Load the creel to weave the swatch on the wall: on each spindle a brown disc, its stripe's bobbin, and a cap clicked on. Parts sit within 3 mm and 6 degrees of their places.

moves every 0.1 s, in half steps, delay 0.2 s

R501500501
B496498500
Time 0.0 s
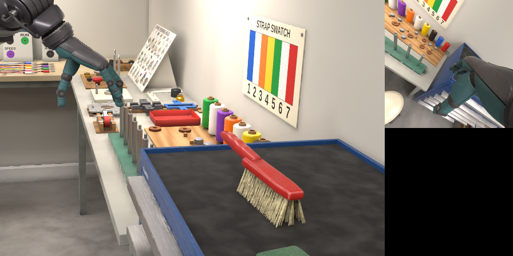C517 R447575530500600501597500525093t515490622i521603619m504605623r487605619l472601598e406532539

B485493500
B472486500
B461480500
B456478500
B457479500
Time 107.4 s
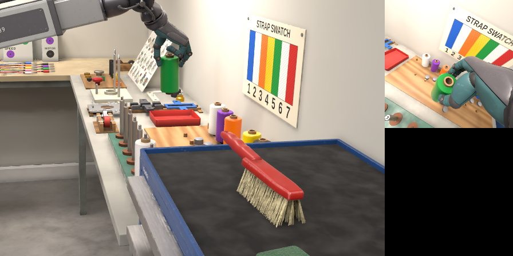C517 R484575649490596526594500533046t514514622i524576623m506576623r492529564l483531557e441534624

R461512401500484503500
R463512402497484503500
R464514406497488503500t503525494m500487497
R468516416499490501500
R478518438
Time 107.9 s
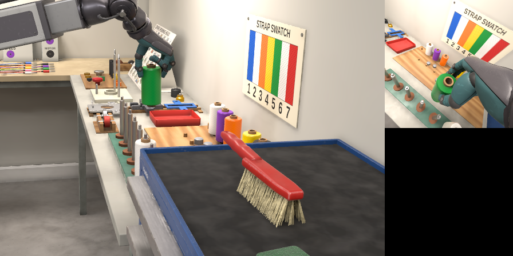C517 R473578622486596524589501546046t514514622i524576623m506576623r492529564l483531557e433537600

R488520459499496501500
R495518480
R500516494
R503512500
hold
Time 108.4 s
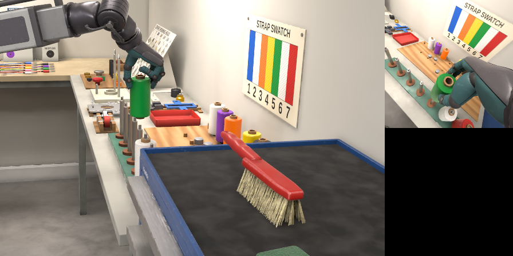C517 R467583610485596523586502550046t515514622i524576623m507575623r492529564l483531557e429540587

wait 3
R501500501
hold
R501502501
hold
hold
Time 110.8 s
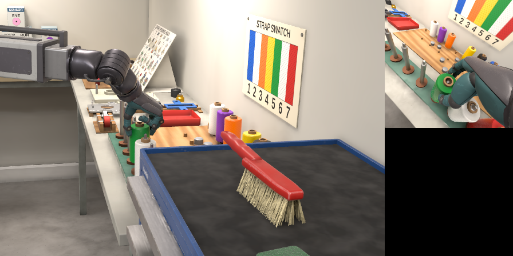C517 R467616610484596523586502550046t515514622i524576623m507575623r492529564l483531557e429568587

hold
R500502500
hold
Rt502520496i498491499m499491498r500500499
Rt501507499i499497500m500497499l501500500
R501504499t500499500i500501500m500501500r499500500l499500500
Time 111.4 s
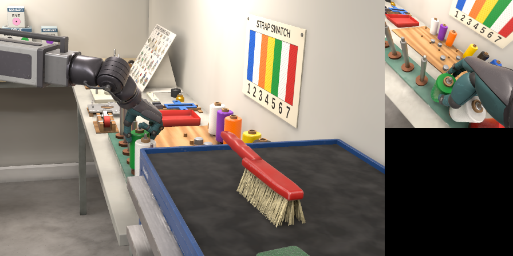C517 R467620610485596523586502550046t515514622i524576623m507575623r492529564l483531557e429570587

Rr499500500l499500500
R501504501t499499500r500500499l500500501
Rt500499500i500501500m500501500r501500500l501500500
Rt500497500i500503500m500503500
Rt500494500i500508500m500509500r500500503l500500502
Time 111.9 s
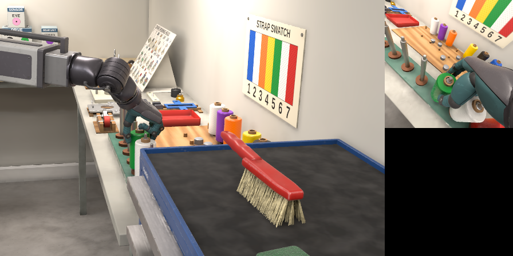C517 R467620610485596523586502550050t516512622i524578623m507577623r492529564l482531556e429571587

R501496499t499492500i500510500m500511500r499501507l501499506
R501480499t499495500r499500506l500501507
R503462500t500499500r499501508l500500506
R504444501r500501507l500500506
R513434504501502501500i499500500r500502506l500501507
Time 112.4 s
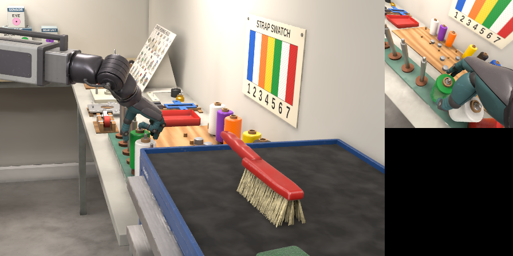C517 R467617610485596523587502550069t515505622i524589623m507589623r492529571l482531562e429569587

R537444512501506501500l500502506
R563458519500508500500
R586476525500510500500l500501502
R597492528501512499500
R602502529501514499500
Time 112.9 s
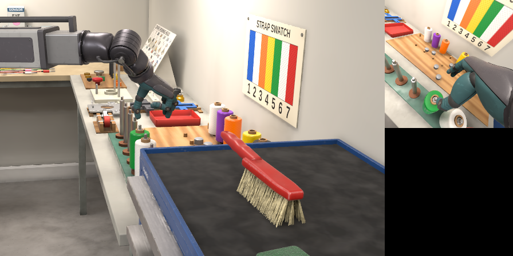C517 R477603613485596523589502546068t515506622i523589623m507589623r492532578l482532570e435557590

R603508531500514497500
R600512531500514497500
R599516529500514497500
R599518529500514497500
R600518531500514497500
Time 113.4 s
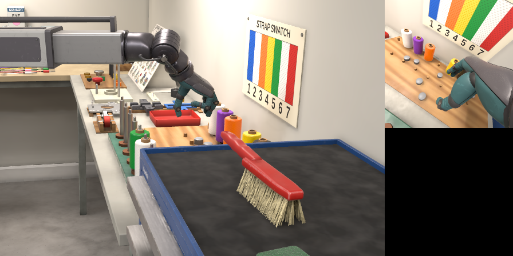C517 R505604621489596525594502535068t515506622i523589623m507589623r492532578l482532570e459557597

R599520529501516499500
R599522529501514499500
R593524526500514497500
R586526525500512497500
R566526519500508497500
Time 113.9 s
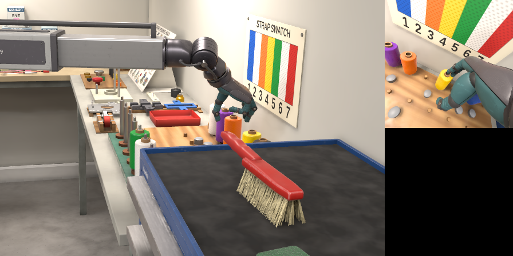C517 R533609629492596527597501522068t515506622i523589623m507589623r492532578l482532570e483561606

R544526513
R521522507
R507516501
R500510500
R499506499500502500500
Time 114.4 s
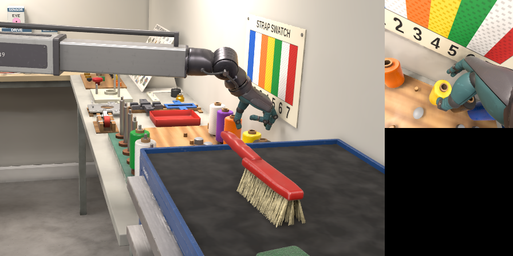C517 R546615633495596527598500518068t515506622i523589623m507589623r492532578l482532570e497567612

hold
hold
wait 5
R499518499t500504499i500499500m500497499
R500534500t500505499i500497500m500495499
R500538500i500496500m500495500
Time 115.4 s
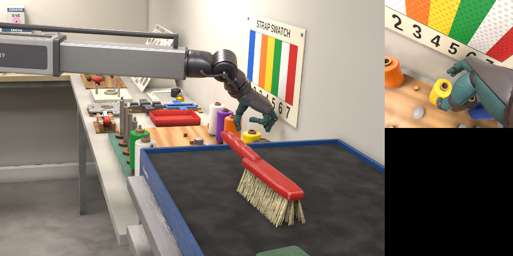C517 R546617633495596527599500517068t515506622i523589623m507589623r492532578l482532570e496569612

R500530500t499503500i500495500m500495500
R500518500i500495500m500495500
R500508500t500502500i500495500m500495500
Rt500502500i500495500m500495500
Rt500503500i500495500m500495500
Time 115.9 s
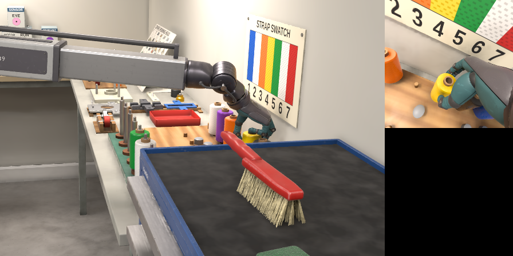C517 R545625633495596527599500517056t515511622i523583623m507582623r492532578l482532570e496576612

Rt500503500i500495500m500495500
Rt500499500i501500500m500498500
Rt500508499i500497500m500497499r500499499l501500500
Rt501517497i499493499m499493498r500499496l501499497
Rt502525495i499489499m499489497l501499496
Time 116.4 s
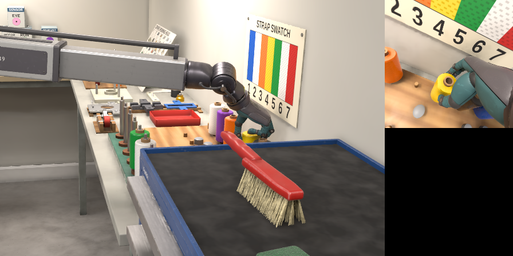C517 R545625633495596527599500517050t515512622i524578623m507577623r492532578l482532570e496576612

Rt502523495i499489499r500499496l501499496
R500492500t501524495i499487499m500487497r500499496l502499496
R500480500r500499496l502500496
R500462500r500499496l501500496
R494448500500498500500t502524494r500499496l501499496
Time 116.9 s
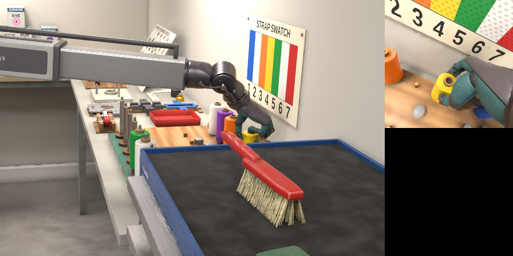C517 R545624633495596527599500517047t515515622i524577623m506576623r492530573l483531564e496575612

R473434498500492500500r500499496l500499497
R449428497500486500500r500499496l500500497
R429432496500482500500r500499496
R418442496499480501500r500500496
R411450495500480503500
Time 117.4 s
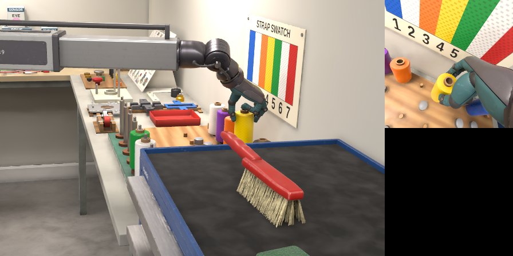C517 R537608633494596527597500524046t515515622i524577623m506576623r492529568l484530559e491562611

R407454493500478503500
R405460495501478501500r500500497l500500499
R404462496501478501500
R404466496500476503500
R402468495500476503500
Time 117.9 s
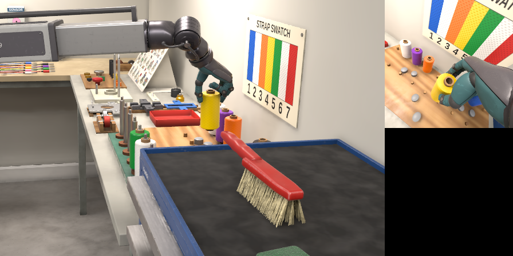C517 R512595632488596525591500542046t515515622i524577623m506576623r492528565l483531557e471551606

R402468495500478503500
R401468496500478503500
R401468496500478503500
R401472496500478503500
R410478496500480503500
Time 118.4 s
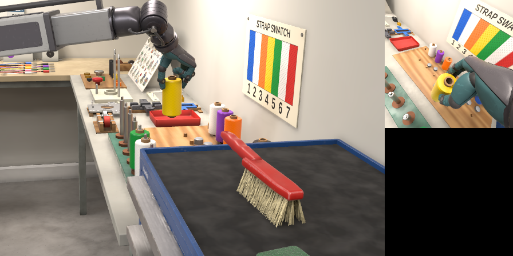C517 R485586631483596521580501560046t515515622i524577623m506576623r492528564l483531556e451543603

R421484496500484503500
R443494497500490503500
R465506498
R484514498
R496514499
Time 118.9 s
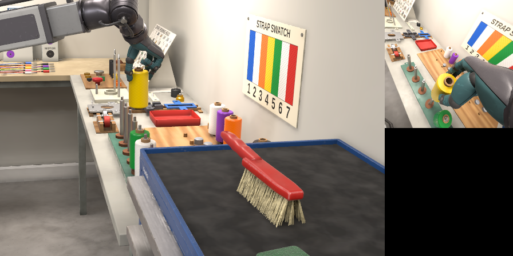C517 R464582630479596518571502570046t515515622i524577623m506576623r492528564l483531556e433539601

R501510499
hold
R503502500
hold
hold
